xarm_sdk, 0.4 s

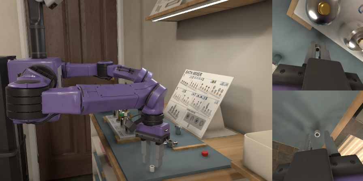R 428 -463 49, 0 0 -100, 64 -77 0, 35. L 492 -112 54, 1 0 -100, -49 87 0, 14. Base. Camera 226 -1140 395, 22 96 -17, 98 -22 -1
right.set_servo_cartesian([427.9, -462.8, 49.0, -179.8, -0.1, 39.5])
right.set_gripper_position(314)
left.set_servo_cartesian([491.8, -111.9, 53.7, -179.8, 0.3, -150.7])
left.set_gripper_position(125)
base.move(0.0, 0.0, 0.0)

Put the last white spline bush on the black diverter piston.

right.set_servo_cartesian([427.7, -462.5, 49.1, -179.8, 0.0, 39.5])
left.set_servo_cartesian([458.4, -33.4, 131.1, -179.9, 0.0, -150.7])
left.set_gripper_position(0)
base.move(0.1, 0.0, 0.0)
